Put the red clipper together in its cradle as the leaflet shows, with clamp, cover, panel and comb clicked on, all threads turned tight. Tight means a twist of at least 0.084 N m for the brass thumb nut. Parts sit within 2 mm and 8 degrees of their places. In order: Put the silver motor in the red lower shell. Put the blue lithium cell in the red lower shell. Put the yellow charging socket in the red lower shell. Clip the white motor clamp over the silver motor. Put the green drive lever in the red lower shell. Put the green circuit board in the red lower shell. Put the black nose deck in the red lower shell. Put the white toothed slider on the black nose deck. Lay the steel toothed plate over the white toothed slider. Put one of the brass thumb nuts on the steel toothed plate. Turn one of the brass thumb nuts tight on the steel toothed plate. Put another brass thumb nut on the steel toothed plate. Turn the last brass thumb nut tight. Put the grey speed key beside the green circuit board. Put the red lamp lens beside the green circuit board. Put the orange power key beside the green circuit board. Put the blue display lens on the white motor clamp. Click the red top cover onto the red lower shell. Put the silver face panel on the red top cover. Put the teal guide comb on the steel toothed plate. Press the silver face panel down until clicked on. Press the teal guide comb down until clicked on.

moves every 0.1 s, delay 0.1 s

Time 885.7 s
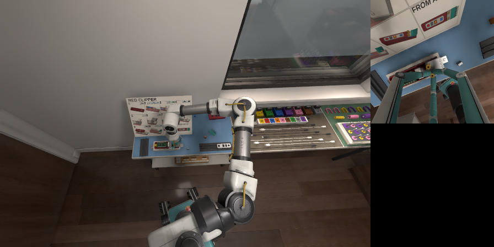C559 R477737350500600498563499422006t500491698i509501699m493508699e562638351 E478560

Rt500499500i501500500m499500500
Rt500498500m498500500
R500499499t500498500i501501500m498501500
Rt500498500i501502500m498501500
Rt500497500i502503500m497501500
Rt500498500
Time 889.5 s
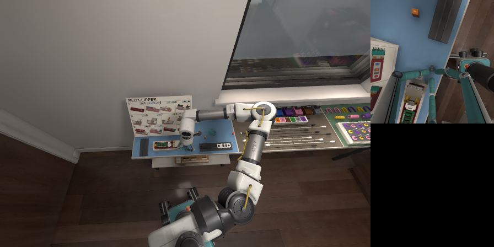C559 R498743346500600500480500402018t500484699i513507699m486507699e581639344 E478560

R499513499
R499508499
hold
hold
hold
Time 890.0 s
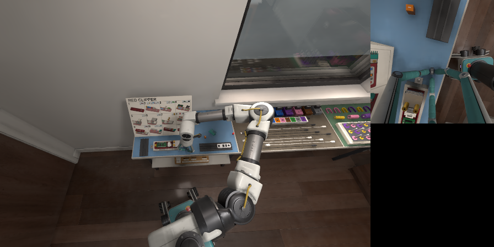C559 R498747346500600501478500403018t500484699i513507699m486507699e580640345 E478560

Rt500502500i498499500m503499500
Rt500504500i496498500m505498500
hold
Rt500504500i496498500m504498500
Rt500501500i499499500m501499500
Rt500503499i495497498m505497498
hold
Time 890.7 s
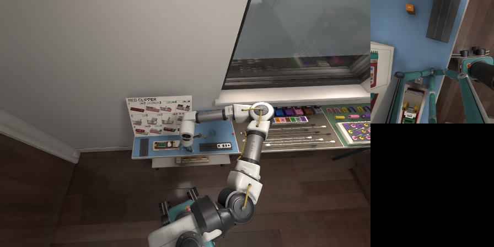C559 R498747346500600501478500403009t500488699i509506700m492505699e580640345 E478560

R500497499t500504499i495496498m505497498
R500495499
R500492499
R499489498i497495499m501499500
R499488498e501492498
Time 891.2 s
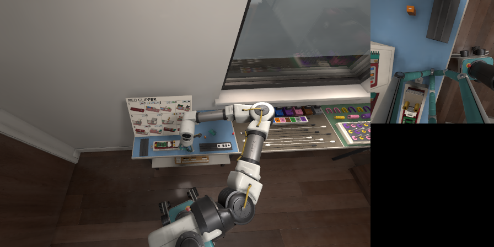C559 R498745346500600501478500403005t500489699i508506699m496503698e580640344 E478560

R499488498e501492498
R499491499e502495498
Re503499498
hold
R500499499
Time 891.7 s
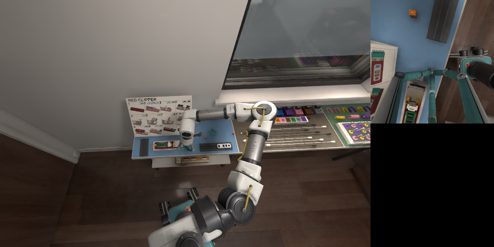C559 R498741346500600501478500403005t500489699i508505699m496502698e581637344 E478560

hold
hold
R498481499500489500500
R495466499500478500500
R484462500500467500500
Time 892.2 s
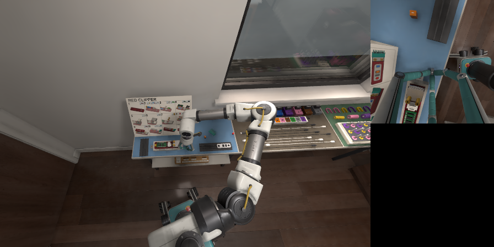C559 R498741346500600500480500402005t500489699i508505699m496502698e581637344 E478560

R472471501500462499500
R458484502500459499500
R448492503500458500500e452496516
R444497503500457500500
R443498504500457501500i497494498m501500499
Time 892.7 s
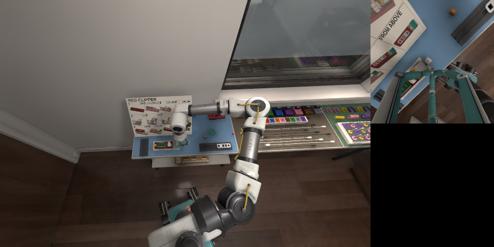C559 R483730347500600500540500409005t500489699i508505699m496502698e565632348 E478560

R443499504500458501500
R445500504500459501500
R451503503500463501500
R459507502500470501500
R474513500501481501500
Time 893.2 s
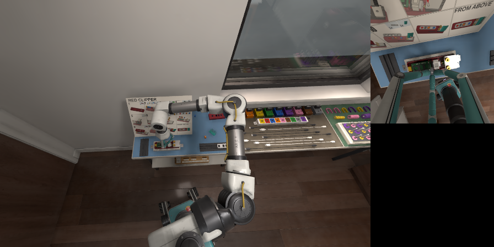C559 R460730349500600499585499447005t500489699i508505699m496503698e545636352 E478560

R487517499
R496514499
hold
hold
R500499499500500500500
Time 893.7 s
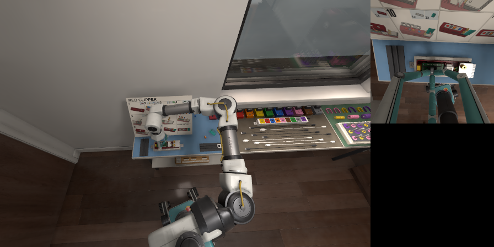C559 R456736350499600500591500458005t500489699i508505699m496503698e542639353 E478560

hold
hold
R500499499501501500500m500499500e498496499
R500500499501502499500e498495499
R500501498e499499500
R500503498
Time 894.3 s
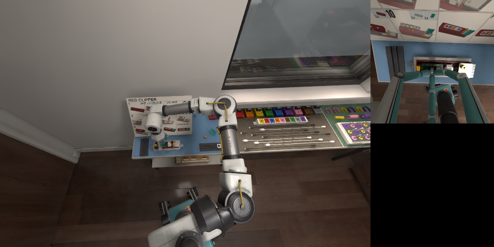C559 R455736350500600500590500457005t500489699i508505699m495502698e541638353 E478560

R500503499
R500501499
hold
hold
hold
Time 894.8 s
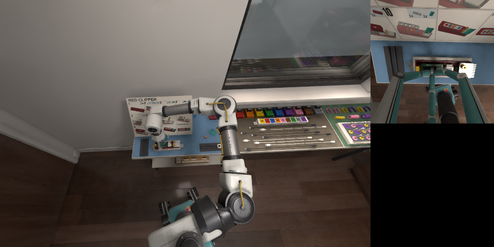C559 R456737350500600500590500456005t500489699i508505699m495502698e541638353 E478560

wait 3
R499498499
R499497499
R499495499
R500495499
R500496499
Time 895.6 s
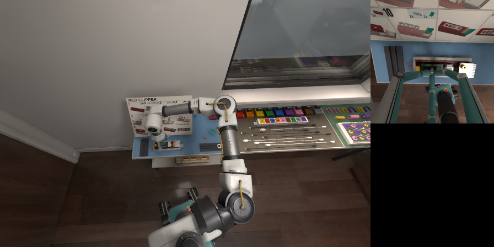C559 R456736350500600500590500456005t500489699i508505699m495502698e541638353 E478560

hold
hold
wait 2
R500500499500501499500
R500501499
R499502498
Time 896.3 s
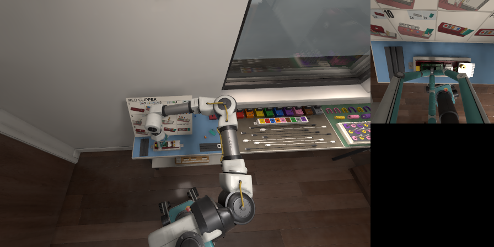C559 R456736350501600500590499456005t500489699i508505699m495502698e541637353 E478560

R499502498
R499502499
R500501499
hold
hold
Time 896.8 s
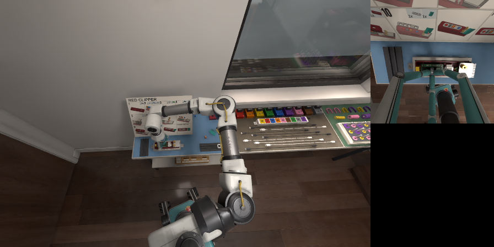C559 R456737350501600500590499456005t500489699i508505699m495502698e540638353 E478560

hold
hold
R499500499t500503499i497497499m501500500
Rt500501500i499499500
Rt500499500i501500500m499500500
Rt500498500i501500500m498501500
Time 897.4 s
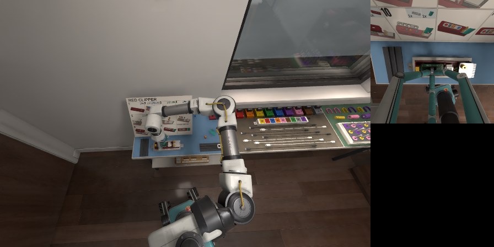C559 R456737350501600500590499456005t500489699i509505700m496502698e540638353 E478560

Rt500498500i502501500m497501500
Rt500497500i502501500m497502500
Ri503501500
Rt500499500i503501500m496503501
Rt500499500i503501500m495503501
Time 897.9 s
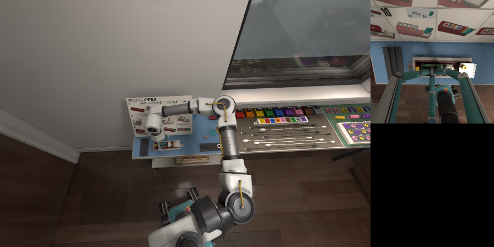C559 R456737350501600500590499456013t500485700i512507700m492504698e540638353 E478560

R500497499t500498500i503502500m494504502
R500496499
R500492499
R499489498m499501500
R499485498
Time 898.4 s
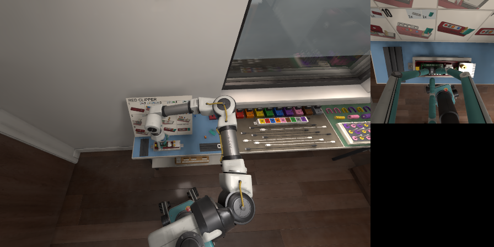C559 R456736350501600500590499456022t500483700i515509700m486508700e540637353 E478560

R499484498
R500488499
hold
hold
R499498499
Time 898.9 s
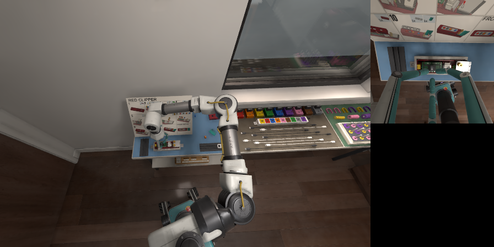C559 R456731350501600500590499456022t500483700i515509700m485509700e541635352 E478560

hold
hold
R515496502t500503499i496498499m503498499
R533494505t500507498i491495497m509495497
R552495509t500502499i497498499m503498499e554496495
R562497511t500499501i502501501m498501501
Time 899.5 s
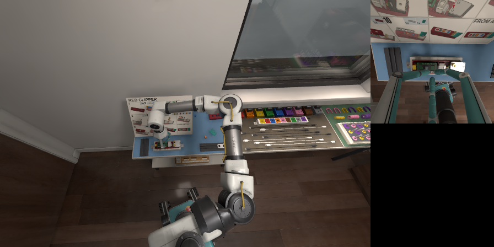C559 R465730352501600500590499456009t500488698i509505698m491505698e551635352 E478560

R567499513500501500500
R569499513i503502501
R569499513
R569499513e566507475
R568499513500501500500e564507470
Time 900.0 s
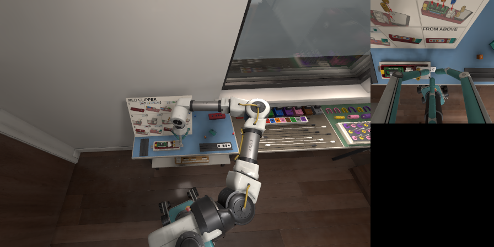C559 R494730358500600500589500455018t500485700i514508700m487508700e579637344 E478560

R568499513
R569499512
R569499512
R569499513500501499500
R568498513
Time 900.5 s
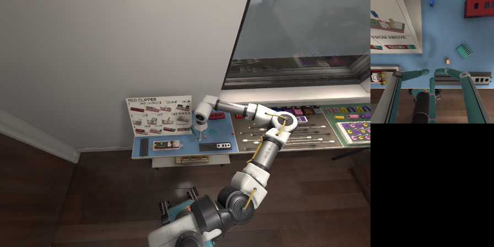C559 R520731364499600500589501454019t500485700i514508700m487508700e600641333 E478560

R568498513500501499500
R569499513
R569499513500501500500
R569499513
R569499513
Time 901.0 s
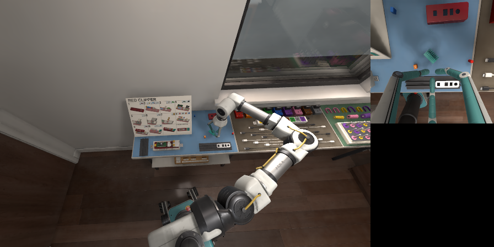C559 R553731371499600500588501453019t500485700i514508700m487508700e620650312 E478560

R568500513500501499500
R565502513
R558508511e512512478
R542522507
R524533504
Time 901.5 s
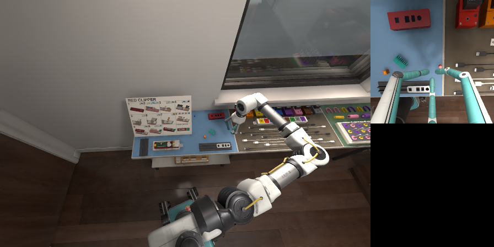C559 R578733376499600500588500452019t500485700i514508700m487508700e626654301 E478560

R510528501
R503515500
R500504499501501500500
hold
R499499498
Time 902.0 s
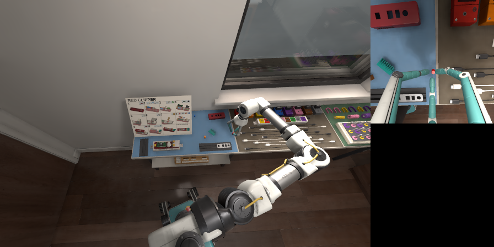C559 R582741376500600500587500451019t500485700i514508700m487508700e626655299 E478560

hold
hold
R501505498
R503511498
R503514498
R501512498
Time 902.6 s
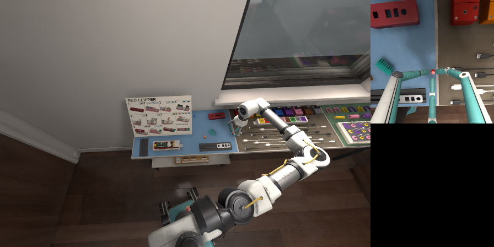C559 R583743376500600500587500451019t500485700i514508700m487508700e627655299 E478560

R499507499
R499503499
hold
hold
hold
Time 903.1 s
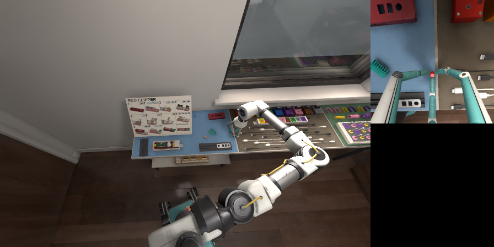C559 R583747376500600500587500451019t500485700i514508700m487508700e626655299 E478560

Rt500505500i495497500m504497500
hold
Rt500505500m504497500
Rt500505500i495497500m505498500
Rt500503498i496497498m504498498
Rt500504498i494496497m506497497
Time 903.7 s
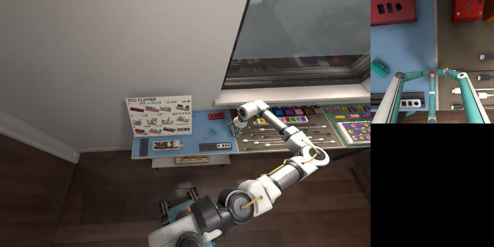C559 R583747376500600500587500451009t500490700i510506700m490506700e626655299 E478560

R499498498
R499496498i494497498m505497498
R499493499
R500490499
R500488499
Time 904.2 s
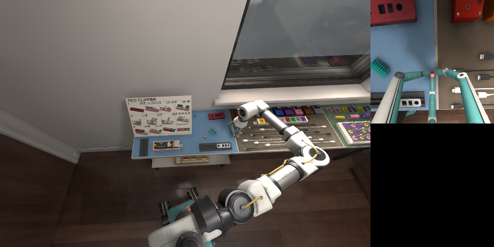C559 R583745376500600500587500451009t500490699i509505700m491505699e626655299 E478560

R499487499
R499488499
hold
hold
hold
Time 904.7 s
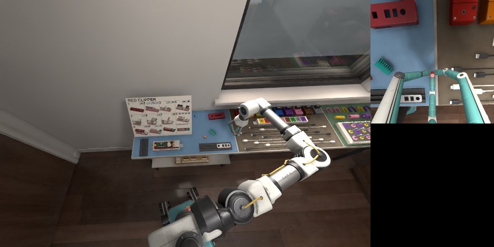C559 R583742376500600500587500451009t500490699i509505700m491505699e627655299 E478560

hold
R498482498500504499500
R496466498500509499500
R485462496500513500500
R473471493500515500500
R460484491500516500500
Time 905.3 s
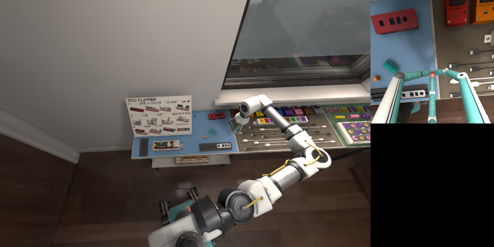C559 R581732376500600500582500442009t500490699i509505700m491505699e626654299 E478560

R452491490500517500500
R448496489500517500500
R446498489500517500500
R445499489499516500500
R445499489499516500500
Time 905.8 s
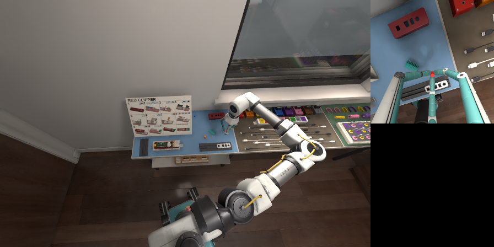C559 R562730372500600501567500425009t500490699i509505700m491505699e622652307 E478560

R445499488500517500500e480489530
R445498488500517501500
R445498488500517501500i494498498m504496499
R446499488500517500500
R445499489500517500500
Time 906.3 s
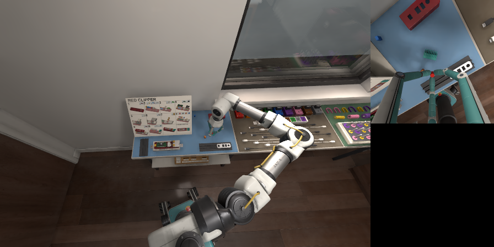C559 R539729368500600500546500411009t500490699i509505700m490505699e613648320 E478560

R445498489500517500500e467491531
R445499488500517500500i495496498m506498498e465491530
R446499489500517500500e463492529
R446499489500517501500e461493527
R445498489501517500500
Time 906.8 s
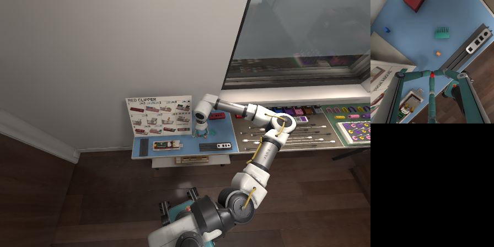C559 R514729363501600500520500402009t500490699i509506700m490505700e594643337 E478560

R445498488501517500500
R445499488500517500500
R446499489500517501500
R446499489500516501500
R445498489501516501500e453496516
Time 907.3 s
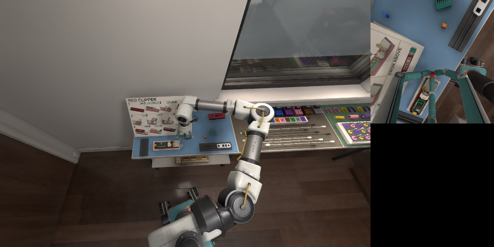C559 R493730360501600500497500400009t500490699i509506700m490505700e578642346 E478560

R445499488500517500500e449497515
R445499488500517500500e450496512
R446499489500517500500
R446498489501517501500
R447500488501516501500t500503499i496496498m506498497
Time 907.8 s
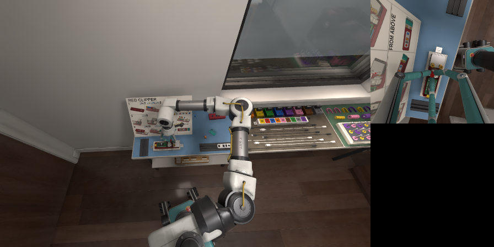C559 R470729355501600500473500404009t500490699i509506700m490505700e556640352 E478560

R454504490500514501500
R463507492500511500500
R478513495500507500500
R489516497
R497514498i494497498m504497499
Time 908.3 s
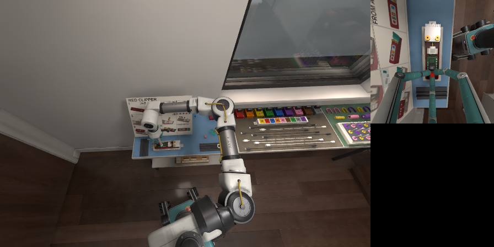C559 R452732352501600500455500411009t500489699i510505699m491506699e538641353 E478560

hold
hold
hold
R500499499
R500500500
hold
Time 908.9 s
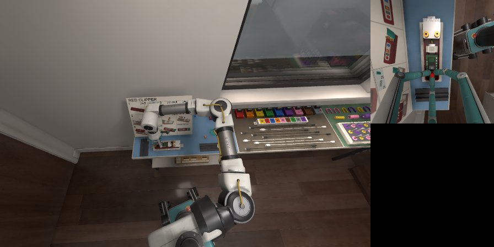C559 R451736352501600500454500411009t500489699i509505699m491505699e537643354 E478560

R500501499
R499502499
hold
R499502499
R499502499
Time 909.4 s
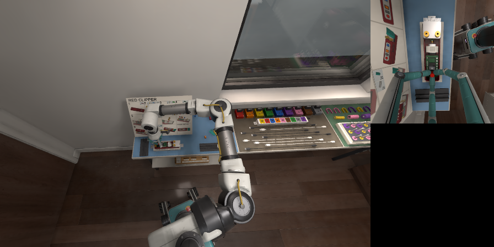C559 R451737352501600500454500411009t500489699i509505699m491505699e537644354 E478560

Ri494498498m505496498
hold
hold
hold
R500500498t500503500i496498499m504498499
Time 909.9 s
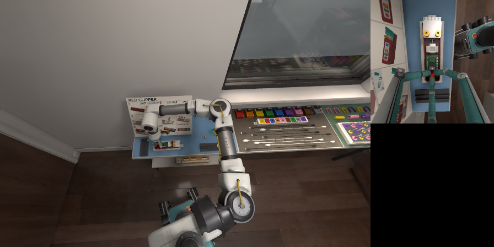C559 R451737352501600500454500411009t500489699i509505699m490505699e537644354 E478560

Rt500501500i499499500m501499500
Rt500499500i501500500m499500500
Ri501501500m499501500
Rt500498500i502501500m498501500
Rt500497500i503502500m498501500
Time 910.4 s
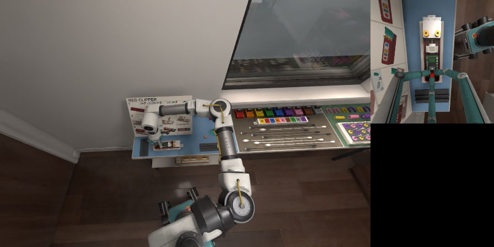C559 R451738352501600500454500411011t500488699i510506700m489506700e537644354 E478560

Rt500496500i504502500m498502500
Rt500498500i504502500
Ri503502500
Rm499500500
Rt500498500i502501500m498501500
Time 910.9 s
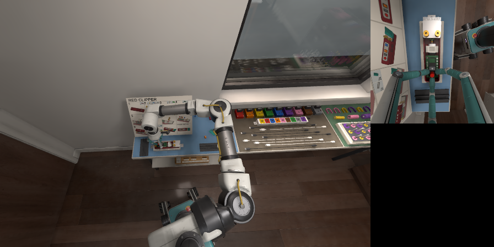C559 R451738352501600500454500411019t500485700i515509699m486507700e537644354 E478560

R499497499t500497500
R499496499m498502500
R499492499m499501500
R500489499
R500485499
R500483499
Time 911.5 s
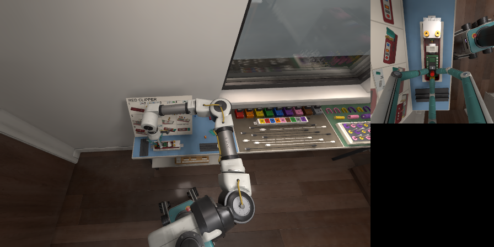C559 R451735352501600500454500411024t500482700i516509700m484509700e537643353 E478560

R499487498
hold
hold
hold
R515496502500499500500t500498500i501501500m499501500
